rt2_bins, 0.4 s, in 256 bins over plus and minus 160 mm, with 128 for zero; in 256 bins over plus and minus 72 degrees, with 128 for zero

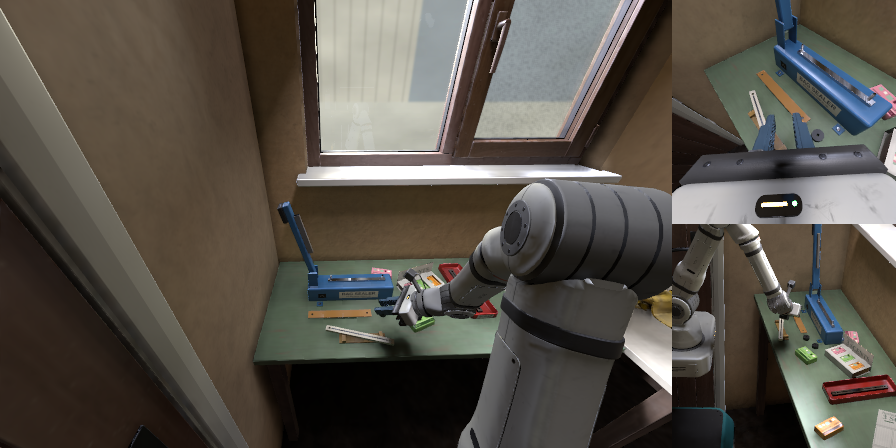R 485 96 124, 31 72 -61, 92 -39 1, 24. Camera 12 164 688, 85 13 -51, 15 -99 0

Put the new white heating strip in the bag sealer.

0 105 160 92 127 127 152 199
